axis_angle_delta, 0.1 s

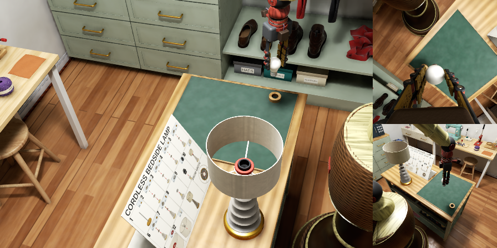R 431 -257 308, 0 0 -100, 78 62 0, 45. Base. Camera 385 994 1383, 21 -63 -75, -97 -21 -9

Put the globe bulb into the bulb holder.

position: 0.5 5.8 3.4; rotation: 0.07 0.04 1.00 7.0; gripper: 4.3
base: 0.0 0.0 0.0
